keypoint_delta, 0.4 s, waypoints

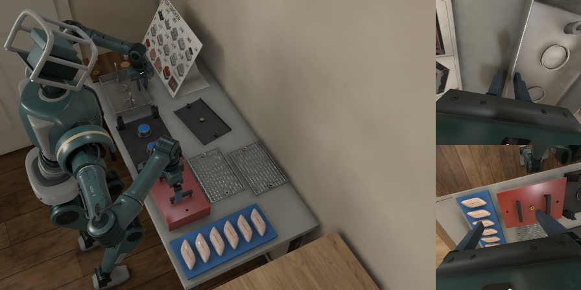R -118 1289 864, 0 100 0, -46 0 89, 110. L -305 1488 1548, -1 100 1, -90 0 -43, 24. Base. Camera 2319, 2 78 63, 100 -3 0

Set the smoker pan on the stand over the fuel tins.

R500500500 L500501500521499510478499490 B500500500
